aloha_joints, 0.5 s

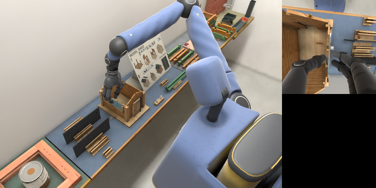R joints 124 18 -106 116 -66 27 89, 616 66 155, -1 8 -100, -18 98 8, 15, tips 0 -19 176, 15 18 178, -15 18 178. Torso joints 507. Base. Camera -148 535 1066, 53 -47 -70, -65 -76 2
[2.165, 0.322, -1.855, 2.016, -1.157, 0.468, 1.548, 0.10, 0.000, -0.019, 0.176, 0.015, 0.018, 0.178, -0.015, 0.018, 0.178, 0.507, 0.000, 0.000, 0.000]

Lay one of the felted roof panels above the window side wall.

[2.212, 0.249, -1.838, 1.982, -1.150, 0.536, 1.318, 0.11, 0.000, -0.020, 0.176, 0.015, 0.019, 0.178, -0.015, 0.018, 0.178, 0.507, 0.000, 0.000, 0.000]
